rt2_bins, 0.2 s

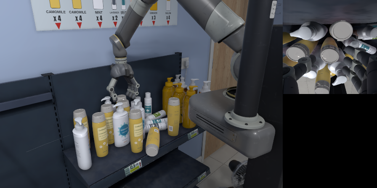R 577 259 246, 1 0 -100, 19 -98 0, 71, tips 0 -48 176, 30 46 178, 0 46 178, -30 46 178. Base. Camera -368 568 601, 86 -38 -33, -41 -91 -3

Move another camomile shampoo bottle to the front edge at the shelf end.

0 128 128 109 128 128 128 160 128 135 128 128 121 128 128 121 128 128 121 128 128 128 128
